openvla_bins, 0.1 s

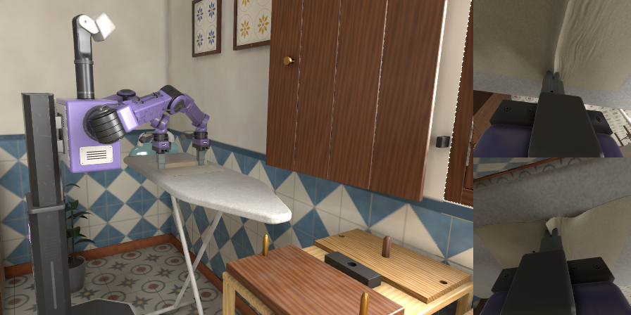R -176 26 1691, -2 98 19, 52 17 -83, 2. L -348 42 1584, -3 98 19, 53 17 -83, 3. Base. Camera 476, 2 -98 -19

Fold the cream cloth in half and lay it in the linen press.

128 125 128 128 128 128 0 128 125 127 128 128 128 0 128 128 128
